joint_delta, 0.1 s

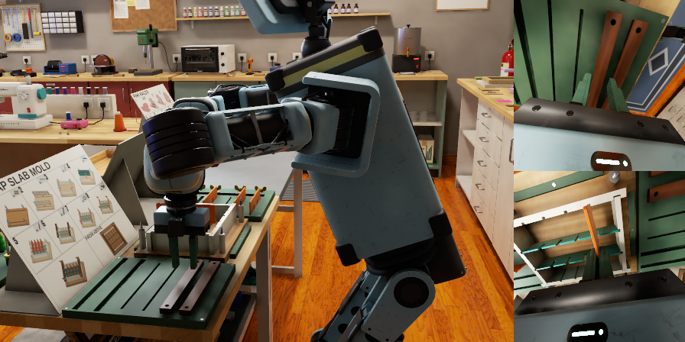R joints 105 9 -92 98 -97 87 -90, 412 35 98, -1 1 -100, 0 100 1, 3. L joints 120 57 -121 131 -103 69 -14, 353 250 51, 0 0 -100, -100 -1 0, 30. Torso joints 445. Base. Camera -27 1306 555, 19 -95 -26, -98 -19 -2

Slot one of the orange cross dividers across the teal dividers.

R498498495498495500501497
